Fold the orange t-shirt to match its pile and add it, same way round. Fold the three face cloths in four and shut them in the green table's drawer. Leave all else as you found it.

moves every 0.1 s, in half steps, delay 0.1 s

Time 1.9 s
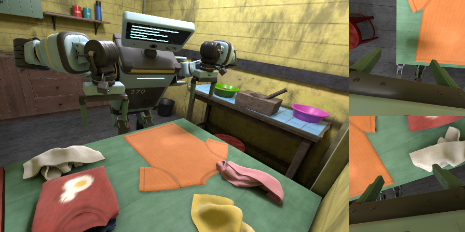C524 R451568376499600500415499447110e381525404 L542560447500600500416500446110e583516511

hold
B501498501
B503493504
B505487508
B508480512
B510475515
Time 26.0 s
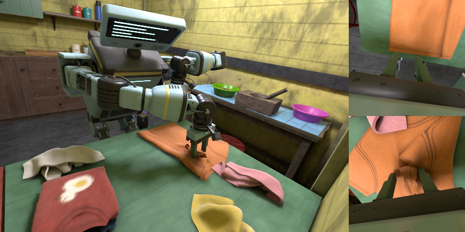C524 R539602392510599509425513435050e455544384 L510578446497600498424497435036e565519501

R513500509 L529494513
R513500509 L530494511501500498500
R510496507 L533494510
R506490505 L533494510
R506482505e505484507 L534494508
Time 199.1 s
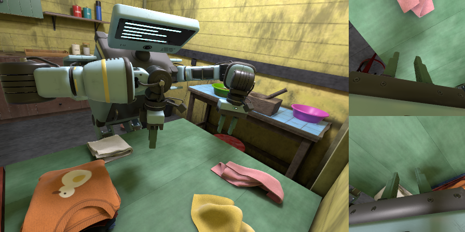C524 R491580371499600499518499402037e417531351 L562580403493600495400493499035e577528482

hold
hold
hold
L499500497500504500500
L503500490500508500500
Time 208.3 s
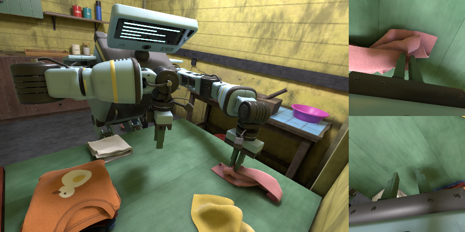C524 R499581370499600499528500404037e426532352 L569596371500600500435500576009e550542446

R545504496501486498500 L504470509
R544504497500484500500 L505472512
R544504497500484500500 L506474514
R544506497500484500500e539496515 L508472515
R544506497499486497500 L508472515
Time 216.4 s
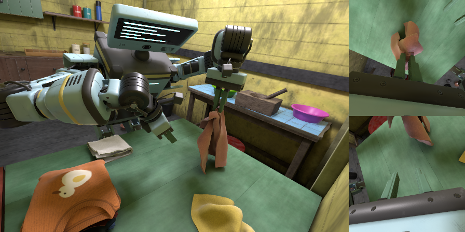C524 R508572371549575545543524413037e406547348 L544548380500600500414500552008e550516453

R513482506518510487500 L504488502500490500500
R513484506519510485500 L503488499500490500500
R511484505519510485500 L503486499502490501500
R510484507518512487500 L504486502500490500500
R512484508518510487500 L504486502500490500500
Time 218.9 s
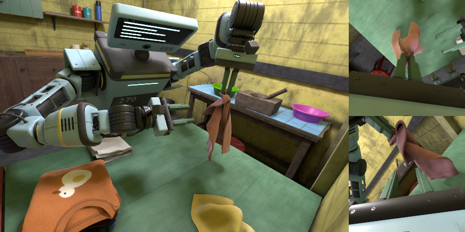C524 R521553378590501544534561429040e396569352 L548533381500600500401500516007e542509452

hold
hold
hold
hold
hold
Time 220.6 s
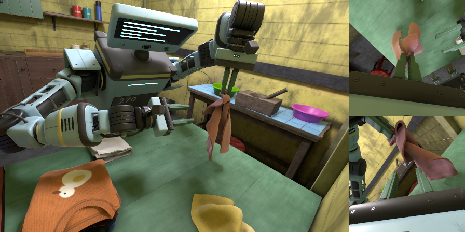C524 R521553378590501544534562429040e396569352 L548534381500600500401500516007e542509452

R521500511
R529500514
R535498515
R537500516500502500496
R536498518e534484495
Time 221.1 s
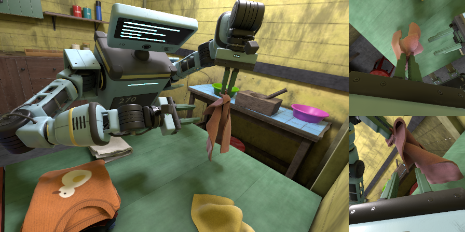C524 R528553381590501544534562429037e403568351 L548534381500600500401500516007e542509452

R534500517500500500500e536484496
R533500514
R531500513500500500497
R526498511
R516500508
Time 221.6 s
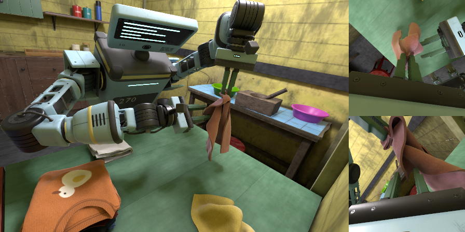C524 R538553386590500544534561429030e413565351 L548533381500600500401500516007e542509451

R507500504
R502500501
hold
R500500500500500500490
hold
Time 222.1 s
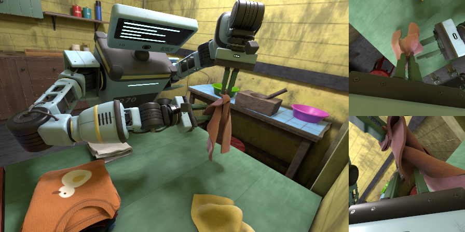C524 R539553387590500544534561429030e414565351 L548533381500600500401500516007e542509451

hold
hold
R500500500500500500490
hold
R500500500500500500495
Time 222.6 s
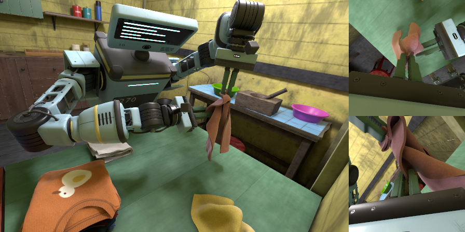C524 R539553387590500544534561429010e414565351 L548534381500600500401500516007e542509451

R500500500500500500495
hold
hold
hold
hold
hold
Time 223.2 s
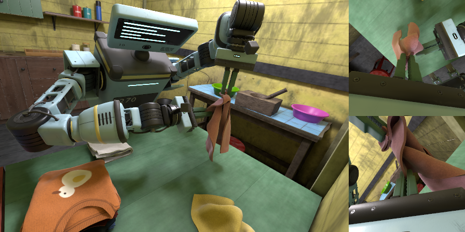C524 R539553387590500544534561429003e414565351 L548534381500600500401500516007e542509451

hold
hold
hold
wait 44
R498498499496498503500 L502500501
R496496498493496505500 L504500504499502502500
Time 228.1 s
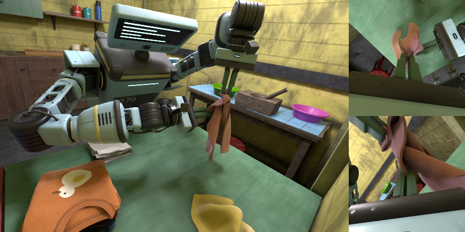C524 R539553387590501544534561429003e414565351 L548534381500600500401500516007e542509451

R496492496491494509500 L507500508496506504500
R494490495488492510500 L511502510493508505500e534496526
R491486496483492512500 L513504511492508507500
R491486496482490513500 L513502511492510507500
R492484494481490515500 L513504511492512507500
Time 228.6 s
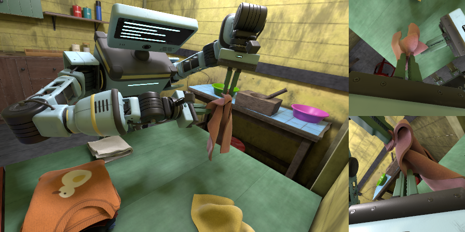C524 R537550385586516549534555424003e415556349 L550534383495600494403496524007e550509458

R493484496481490515500 L511504510492512507500
R493484496482490513500 L510504512494510508500
R491484496482490513500e511456501 L508502511493510510500
R492482494481490515500 L508502511491512509500
R494482495481490515500 L508502511492512507500
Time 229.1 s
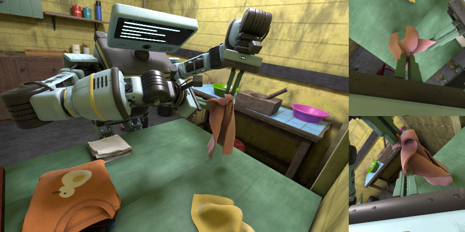C524 R535545384577536552534546418003e418544349 L553535386486598487406491534007e558512464

R495484497482488513500 L506504510492512507500
R493482496480488512500 L504504506492512507500
R493480496481490515500 L504502506492510507500
R493480496481490515500 L503502508491512504500
R495478497482490513500 L503504508491512504500
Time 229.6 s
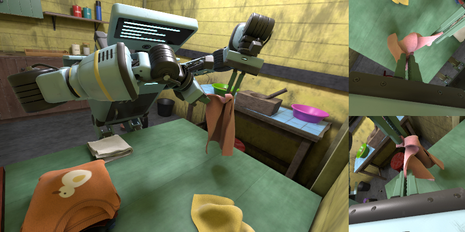C524 R533541383566554552537537415003e422536351 L554536388479596482410489543007e563514467

R495478497482490513500 L501504507491510504500
R493478496479490514500 L501502507488510505500
R493476496479490514500e524456519 L500502509488512505500
R495476497482490513500e525452522 L500504509491512504500
R495478497482490513500e527458522 L500502509491510504500
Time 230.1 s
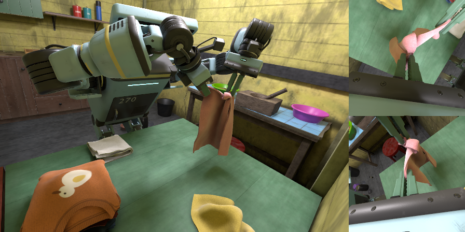C524 R532534382552572546541526413003e431523356 L554537390472593475417490554007e569519474

R494476499482490513500 L500504509491510504500
R496478500481490515500 L501504507491512504500e512506520
R496480498481490515500 L499502506488512505500
R496480498482490513500 L496500507488510505500
R498482499482490513500 L496504507491510504500
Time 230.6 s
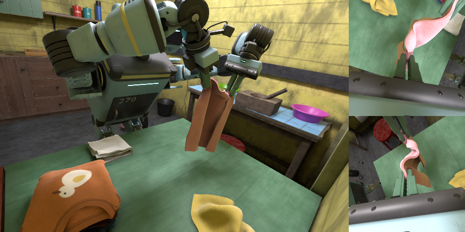C524 R530528381539584538546518413003e438515362 L554538392466589470422492562007e572521478

R496484498479490514500 L497504505491512504500
R498484499479490514500 L497504505488510505500
R498484499482490513500 L495504506487508507500
R497484501482488513500 L493504505487506507500
R496484498482490513500 L492504503489506508500
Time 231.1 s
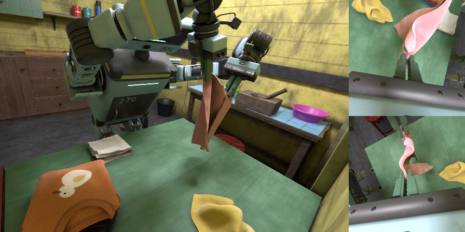C524 R529524381523594526553510416003e447507371 L553539394459584464428494569007e576526482

R498484499482490513500 L490502502489506508500
R498486499481490515500 L490504502487506507500
R497486501479490514500 L490504502487506507500
R499488502480490512500 L489504499487506507500
R500488500483490512500 L489504499487506507500
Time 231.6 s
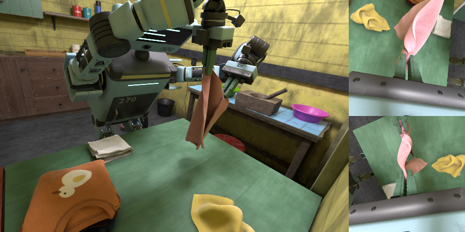C524 R529519381507599509561502421003e457501385 L550540394451576457432498573007e579532487

R500490500486492511500 L489504499490506506500
R500494500489494508500 L493502501493504505500
Re507490517 L494504499494504504500
hold
hold
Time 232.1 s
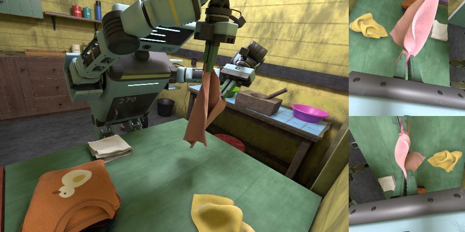C524 R529518381501600501564500424003e461499391 L548541394446571454435500576007e580536488

hold
hold
hold
hold
L499500502500500500503
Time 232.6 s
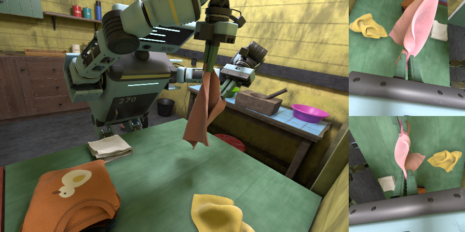C524 R529518381501600501564500424003e461499391 L548541394446571454435500576007e580536488

hold
L504496504500500500519
L510492507
L519492516499500502513
L529498528495500506500
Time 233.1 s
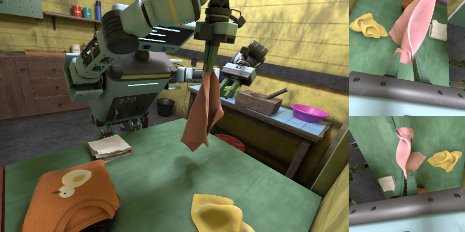C524 R529518381501600501564500424003e460499391 L550540396446570454435500576037e581536490

L538508539490500511500e517522555
L544516547488500514500
L541524547487500516503
R500498500 L533530541485500517500
L526536533484500519500
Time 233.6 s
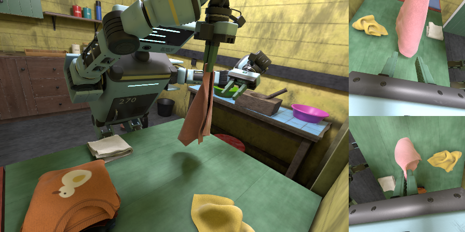C524 R529518381501600501564500424003e461499391 L559544406439559447434500575040e584543503

L521538529485500517500
L516536521488500514500
L509528513490500511500
L503520508494500508500
hold
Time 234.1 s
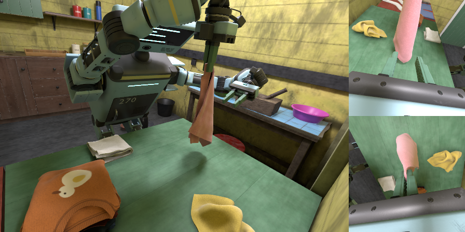C524 R529518381501600501564500424003e461499392 L564553413432543441434500575040e585556516

hold
L500500500
hold
hold
hold
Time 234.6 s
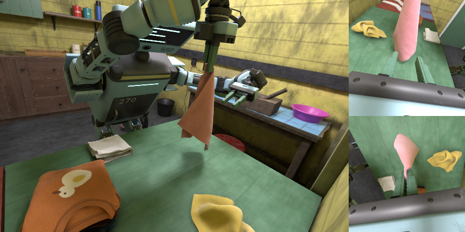C524 R529518381501600501564500424003e461499392 L564554413432543441434500575040e585556516

hold
hold
hold
hold
hold
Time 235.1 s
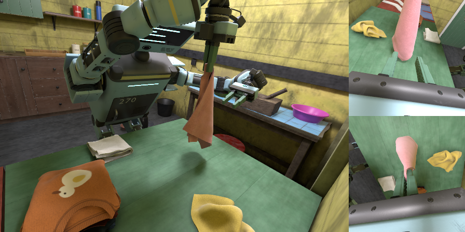C524 R529518381501600501564500424003e461499392 L564554413432543441434500575040e585556516

hold
hold
hold
hold
hold
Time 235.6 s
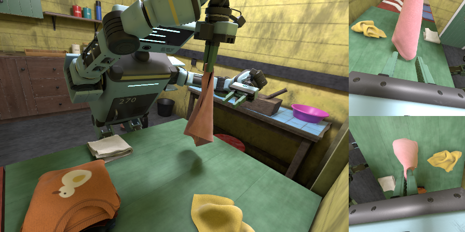C524 R529518381501600501564500424003e461499392 L564554413432543441434500575040e585556516

hold
hold
hold
hold
hold
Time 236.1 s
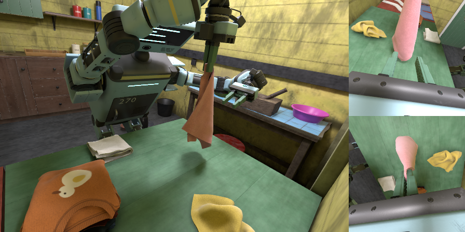C524 R529518381501600501564500424003e461499392 L564554413432543441434500575040e585556516

hold
hold
hold
hold
hold
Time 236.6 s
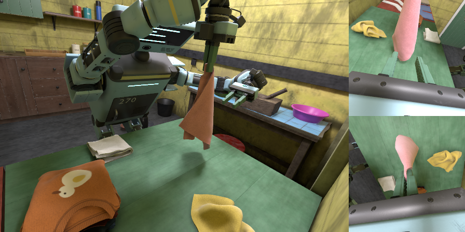C524 R529518381501600501564500424003e461499392 L564554413432543441434500575040e585556516

hold
hold
hold
hold
hold
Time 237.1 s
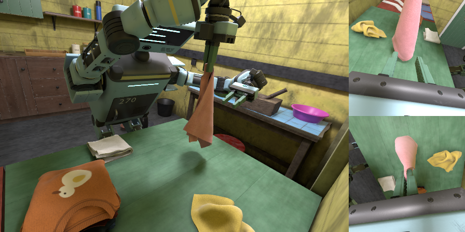C524 R529518381501600501564500424003e461499392 L564554413432543441434500575040e585556516

hold
hold
hold
hold
hold
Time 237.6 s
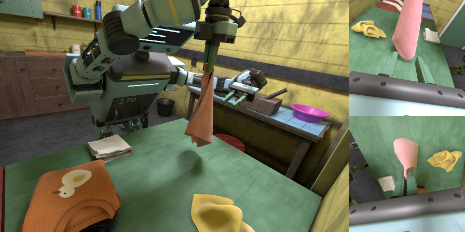C524 R529518381501600501564500424003e461499392 L564554413432543441434500575040e585556516

hold
hold
hold
hold
hold
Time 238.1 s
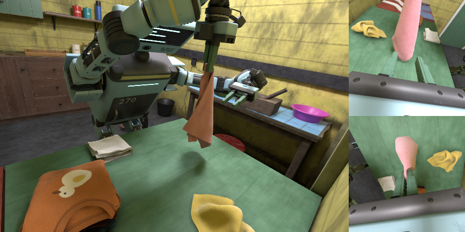C524 R529518381501600501564500424003e461499392 L564554413432543441434500575040e585556516

hold
hold
hold
hold
hold
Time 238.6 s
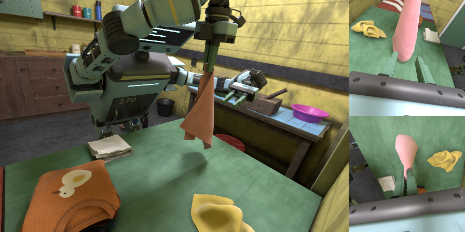C524 R529518381501600501564500424003e461499392 L564554413432543441434500575040e585556516

hold
hold
hold
hold
hold
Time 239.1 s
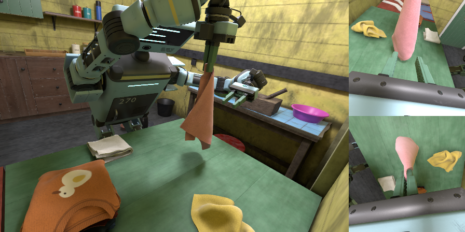C524 R529518381501600501564500424003e461499392 L564554413432543441434500575040e585556516

hold
hold
hold
hold
hold
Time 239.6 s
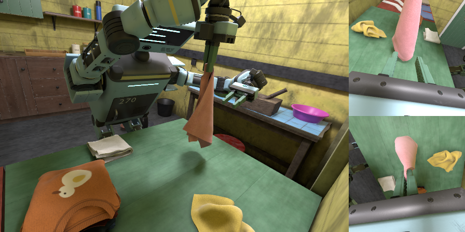C524 R529518381501600501564500424003e461499392 L564554413432543441434500575040e585556516

hold
hold
hold
hold
hold
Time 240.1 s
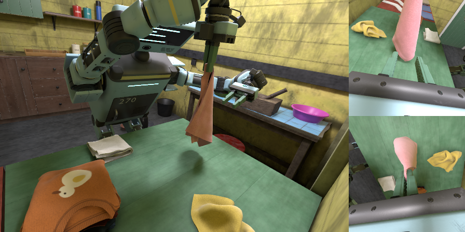C524 R529518381501600501564500424003e461499392 L564554413432543441434500575040e585556516

hold
hold
hold
hold
hold
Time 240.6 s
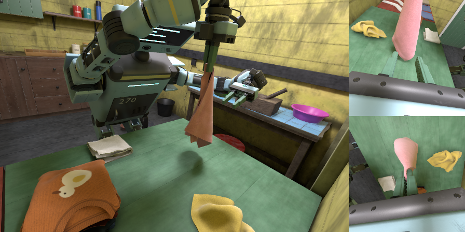C524 R529518381501600501564500424003e461499392 L564554413432543441434500575040e585556516

hold
hold
hold
hold
hold
